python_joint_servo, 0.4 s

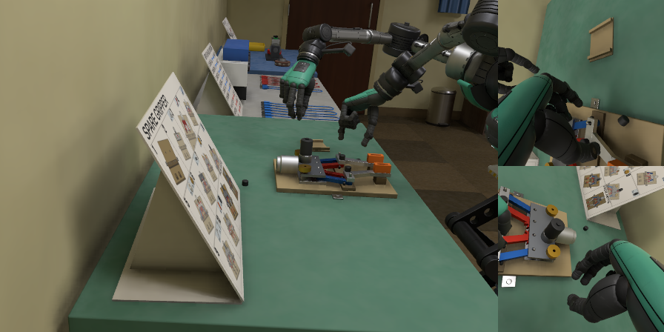R joints 119 47 -101 85 117 -59 -28, 600 -150 128, 0 -2 -100, 49 87 -1, 20, tips 15 29 124, 23 64 125, 6 65 125, -10 40 66, -22 39 60. L joints 137 10 -115 111 75 -54 57, 464 -91 85, 21 25 -95, -69 72 4, 38, tips 15 -10 125, 15 -81 126, 6 -44 75, -10 -41 66, -21 -39 59. Torso joints 178. Base. Camera 745 1142 446, -1 -94 -35, -100 -1 5
right.servo_j([2.069, 0.827, -1.764, 1.481, 2.034, -1.034, -0.492])
right.gripper.move(0.020)
right.move_thumb(0.015, 0.029, 0.124)
right.move_index(0.023, 0.064, 0.125)
right.move_middle(0.006, 0.065, 0.125)
right.move_ring(-0.010, 0.040, 0.066)
right.move_little(-0.022, 0.039, 0.060)
left.servo_j([2.396, 0.174, -2.003, 1.934, 1.310, -0.942, 0.995])
left.gripper.move(0.038)
left.move_thumb(0.015, -0.010, 0.125)
left.move_index(0.015, -0.081, 0.126)
left.move_middle(0.006, -0.044, 0.075)
left.move_ring(-0.010, -0.041, 0.066)
left.move_little(-0.021, -0.039, 0.059)
torso.move(0.178)
base.move(0.000, 0.000, 0.000)

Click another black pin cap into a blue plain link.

right.servo_j([2.068, 0.825, -1.764, 1.478, 2.035, -1.034, -0.492])
right.move_little(-0.021, 0.039, 0.060)
left.servo_j([2.370, -0.050, -1.996, 1.941, 1.130, -1.253, 1.149])
left.gripper.move(0.018)
left.move_thumb(0.015, -0.025, 0.125)
left.move_index(0.015, -0.069, 0.126)
left.move_middle(0.006, -0.043, 0.075)
left.move_ring(-0.010, -0.041, 0.065)
left.move_little(-0.022, -0.039, 0.060)
